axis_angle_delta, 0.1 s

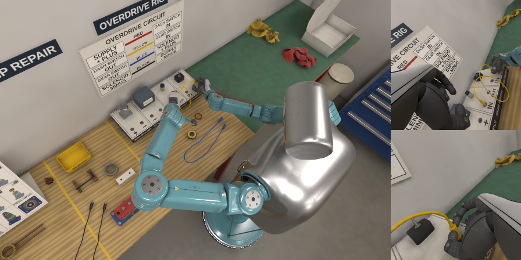R 679 -138 63, 83 31 -47, 35 -94 0, 1, tips 18 34 106, 23 56 107, 6 45 63. L 534 131 261, 28 -16 -95, -72 61 -32, 13, tips 18 -28 107, 17 -67 108, 6 -44 74. Base. Camera 76 513 1141, 30 -37 -88, -67 -73 8

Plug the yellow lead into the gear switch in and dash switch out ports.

right position: -0.1 -0.1 -0.7; rotation: -0.96 -0.28 0.00 1.0; gripper: 0.0; thumb: 0.2 2.0 -1.2; index: 0.0 -1.7 -1.3; middle: 0.0 -0.1 0.1
left position: 0.0 0.0 0.0; rotation: -0.35 0.09 0.93 0.1; gripper: 1.2; thumb: 0.0 0.1 0.0; index: 0.0 0.0 0.0; middle: 0.0 0.0 0.0
base: 0.0 0.0 0.0
